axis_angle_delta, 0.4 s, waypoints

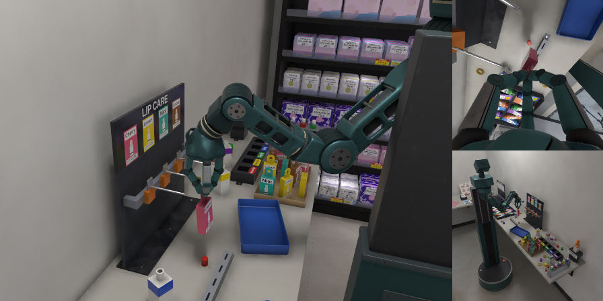R -115 492 251, 1 0 -100, -8 -100 0, 1, tips 0 -9 152, 7 4 151, -8 4 151. Base. Camera -856 243 708, 88 24 -41, 28 -96 5

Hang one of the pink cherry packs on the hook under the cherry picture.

position: -0.8 2.8 -0.4; rotation: 0.29 0.29 0.91 1.1; gripper: 0.0; thumb: 0.0 1.1 -0.5; index: -0.3 -0.7 -0.3; middle: 0.2 -0.7 -0.3
base: 0.0 0.0 0.0
